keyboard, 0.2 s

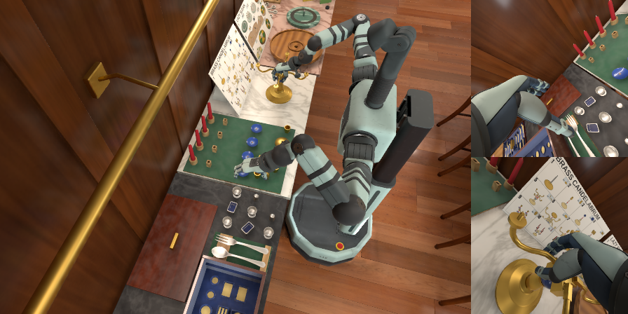R 201 1191 1287, -9 100 0, -92 -8 39, 28, tips 12 19 104, 20 60 106, 5 59 105, -9 34 55. L 36 989 591, 0 100 0, 96 0 -27, 81, tips 13 10 103, 18 -89 104, 3 -89 105, -11 -90 102. Base. Camera 1344, -2 83 56, 100 2 0

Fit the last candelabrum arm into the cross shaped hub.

R> d1 r10 ring 0 0 1
